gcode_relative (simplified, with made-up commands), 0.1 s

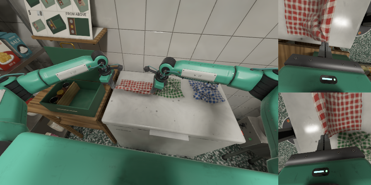R 560 -10 134, 0 26 -97, 100 0 0, 2. L 556 252 136, 0 -14 -99, -100 2 0, 1. Base. Head 9 52. Camera 131 12 653, 61 9 -79, 15 -99 0

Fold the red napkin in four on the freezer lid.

T1 G91 G1 X-11.4 Y-0.6 Z2.0 A0.0 B0.0 C0.0 S3.3
T2 G91 G1 X-12.1 Y0.1 Z1.6 A0.0 B0.0 C0.0 S3.2
